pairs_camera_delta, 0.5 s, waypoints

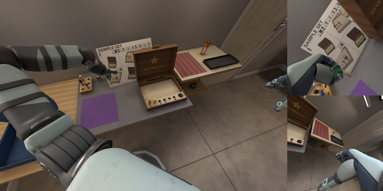R 419 1 324, 0 58 81, 41 -74 53, 81, tips 13 -10 103, 18 89 104, 3 90 105, -11 90 102. L -232 -120 677, -1 57 82, 14 81 -57, 10, tips 12 -27 104, 20 -50 105, 5 -50 105, -9 -36 47. Base. Head 24 55. Camera 650, 0 -57 -82

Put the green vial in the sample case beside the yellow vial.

R: position x=+1 y=+0 z=+0 rotation rx=+0.1 ry=-0.1 rz=+0.0 | L: position x=+181 y=+45 z=-32 rotation rx=-0.3 ry=+7.8 rz=+10.4 grip=-10 thumb thumb_x=+2 thumb_y=-16 thumb_z=-6 index index_x=-2 index_y=+10 index_z=-4 middle middle_x=+0 middle_y=+8 middle_z=-4 ring ring_x=+0 ring_y=+0 ring_z=+0 | base forward=+0 left=+0 turn_left=+0.0
